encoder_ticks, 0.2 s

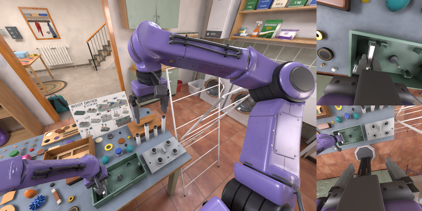R joints 151 44 66 105 -1 -125 100, 389 -169 494, 0 0 -100, 0 -100 0, 94. L joints 116 4 27 97 -43 -38 67, 472 101 50, 0 0 -100, 1 -100 0, 19. Torso joints 812. Base. Camera 125 -44 743, 69 -41 -59, -50 -86 0
3764,2549,2803,3244,2041,623,3188,94,3365,2090,2351,3152,1563,1614,2812,19,812,0,0,2048

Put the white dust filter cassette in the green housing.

3765,2549,2804,3245,2042,623,3188,94,3395,2112,2369,3172,1572,1581,2820,19,813,0,0,2048
